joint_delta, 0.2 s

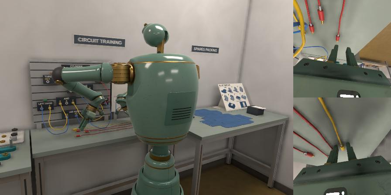R joints 84 -10 -127 53 -121 101 -50, 480 -67 16, -2 -51 -86, 100 -5 1, 26. L joints 93 58 -127 123 -158 107 -49, 338 375 66, 0 50 -87, -100 1 1, 26. Torso joints 354. Base. Camera -888 647 523, 84 -51 -20, -51 -86 5

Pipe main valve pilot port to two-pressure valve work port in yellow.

R500500500501500500501479 L500500500499501500499500 B500500500
